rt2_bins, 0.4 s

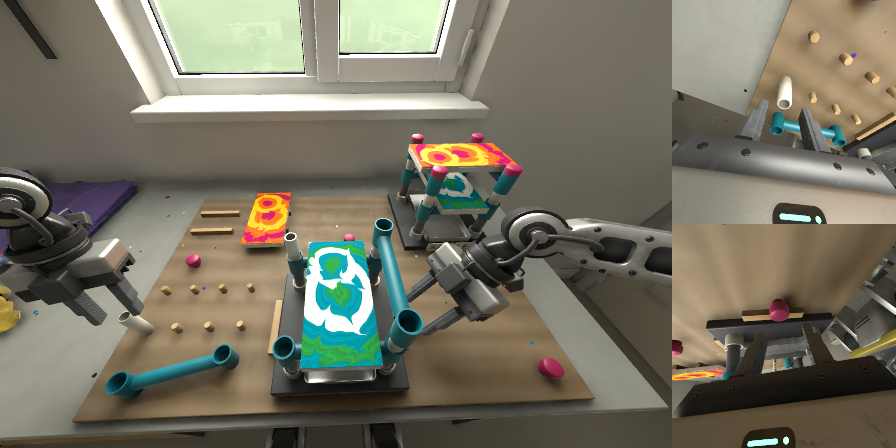R 285 -156 76, -15 55 -82, -97 -26 0, 50. L 294 351 103, -20 -6 -98, 25 -97 0, 44. Base. Head -2 45. Camera 121 -3 464, 71 -3 -71, -4 -100 0

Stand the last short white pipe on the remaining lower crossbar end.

0 128 128 128 128 128 128 139 128 128 99 130 128 128 153 128 128 128 128 128
